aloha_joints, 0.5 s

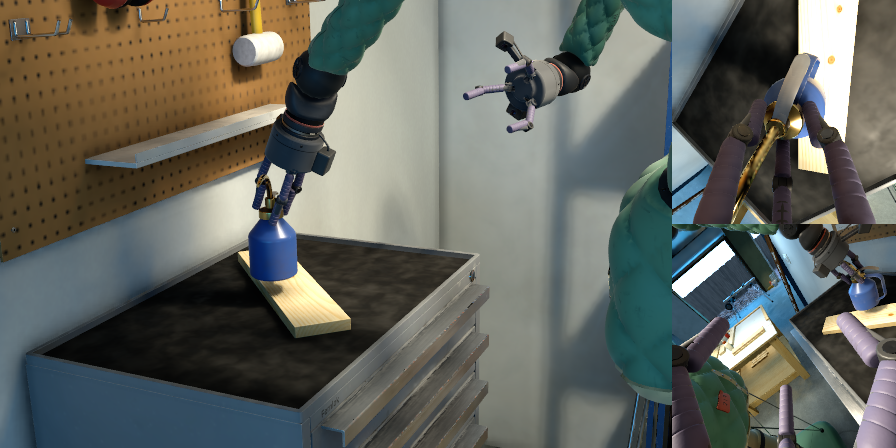R joints 43 17 37 89 57 85 27, 444 -247 1267, 28 96 -7, 96 -28 -1, 102. L joints -11 47 33 56 135 -30 22, 720 29 1120, 41 -4 -91, -34 -93 -12, 40. Torso joints 485. Camera -49 1282 1514, 45 -85 -28, -89 -45 -3
[-0.194, 0.813, 0.582, 0.971, 2.359, -0.521, 0.382, 0.39, 0.748, 0.304, 0.647, 1.560, 0.992, 1.480, 0.469, 1.00, 0.485]

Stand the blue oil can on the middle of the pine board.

[-0.266, 0.968, 0.505, 0.875, 2.414, -0.548, 0.339, 0.31, 0.747, 0.301, 0.649, 1.563, 0.993, 1.479, 0.467, 1.00, 0.485]
